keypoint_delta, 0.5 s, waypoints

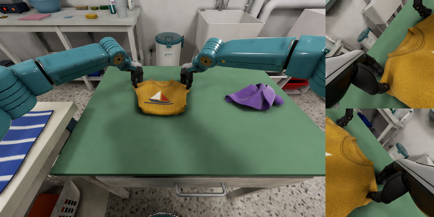R 113 378 493, 0 100 -1, -26 1 97, 32, tips 15 23 125, 21 70 125, 4 71 125. L -123 378 504, 0 100 0, -25 0 -97, 31, tips 15 -23 125, 21 -70 126, 4 -70 125. Base. Head 0 49. Camera 1216, 0 75 66, 100 0 0

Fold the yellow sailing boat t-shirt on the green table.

R503504494495499515503499487t500508499i500492500m500492500 L498505493505500520495500481t500490500i500512500m500510500 B500500500 E501500
